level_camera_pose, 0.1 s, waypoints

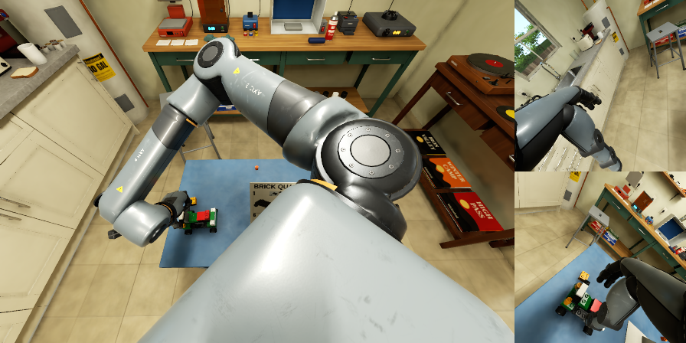R -252 557 186, 4 100 -7, -10 7 99, 62, tips 17 9 124, 27 86 125, 6 87 124, -13 40 67. L -602 306 -146, -1 100 1, 72 1 -69, 96, tips 17 13 122, 29 -106 123, 6 -107 125, -18 -107 121. Base. Head -46 58. Camera 720, 0 85 53, 100 0 0
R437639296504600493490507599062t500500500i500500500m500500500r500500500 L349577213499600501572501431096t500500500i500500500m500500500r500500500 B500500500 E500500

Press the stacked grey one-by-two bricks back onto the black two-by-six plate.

R436639297505600492477509597046t500512500i499493500m500492500r500500499 L349576213500600500573500431096
